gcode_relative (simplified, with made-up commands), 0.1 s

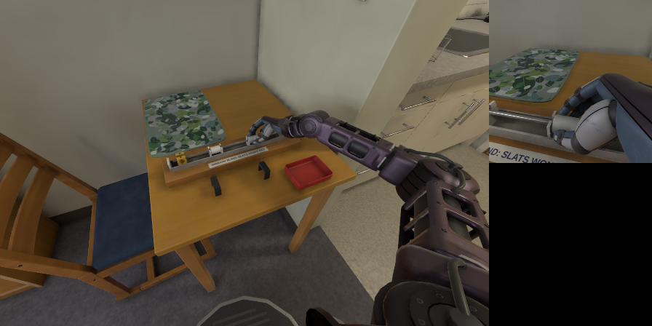R 585 -174 810, 9 67 -74, 99 2 15, 16, tips 13 24 104, 20 51 105, 5 53 105, -8 34 52, -17 33 47. Base. Head -15 47. Camera 128 -22 1207, 66 -17 -73, -26 -97 0

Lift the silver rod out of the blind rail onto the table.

G91 G1 X0.1 Y0.2 Z1.9 A0.6 B0.0 C0.6 S0.7
